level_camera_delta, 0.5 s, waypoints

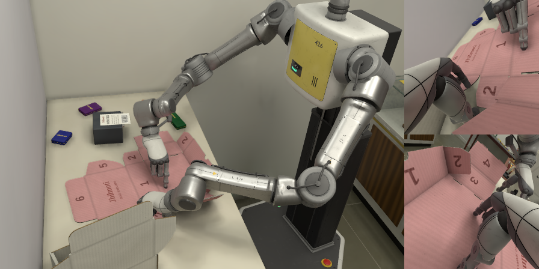R -82 1023 1167, -1 100 -2, 40 -1 -92, 74, tips 9 -12 132, 17 110 135, 7 47 80, -11 44 71. L -86 1022 952, -11 99 7, 88 13 -45, 28, tips 15 -20 122, 17 -82 124, 7 -47 80, -11 -44 72. Base. Camera 1037, 4 58 81, 100 -7 0

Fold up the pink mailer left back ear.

R502517503502500499485t501506501i502487503m500500500r500499501 L500514500499501501502t500502502i500500500m500500499r500500499 B500500500
